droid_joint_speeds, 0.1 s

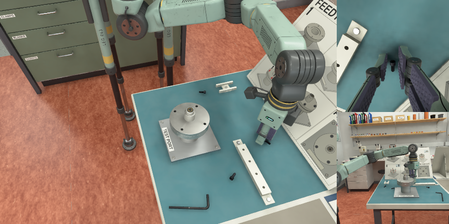R joints -72 104 85 80 77 97 131, 725 290 20, 0 0 -100, -63 78 0, 18. Torso joints 580. Base. Camera 1042 -27 591, -62 11 -78, 19 98 -2

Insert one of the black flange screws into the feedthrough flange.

[0.01, -0.01, 0.01, -0.01, 0.01, -0.01, 0.01, 0.85, 0.000, 0.000, 0.000, 0.00]
